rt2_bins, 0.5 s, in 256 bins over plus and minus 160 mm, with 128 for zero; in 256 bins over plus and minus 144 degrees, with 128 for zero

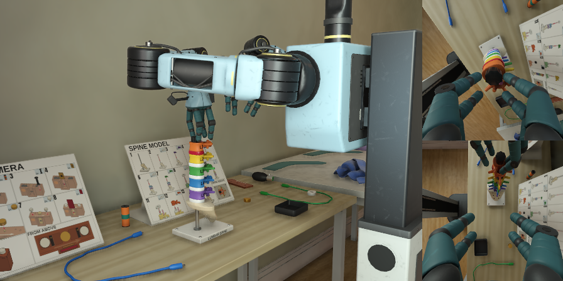R 425 -105 371, 0 39 -92, 100 0 0, 57, tips 19 -37 131, 19 37 131, -19 37 131, -19 -37 131. L 439 64 307, -4 -8 -100, 89 -46 0, 34, tips 18 25 131, 19 -25 131, -19 -25 131, -19 25 131. Base. Camera -386 934 466, 66 -73 -15, -74 -67 -1

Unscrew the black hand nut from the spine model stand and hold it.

0 128 128 128 128 128 128 122 128 128 128 128 128 128 128 128 128 128 128 128 123 142 128 128 128 71 178 128 128 128 128 128 128 128 128 128 128 128 128 128 128 128
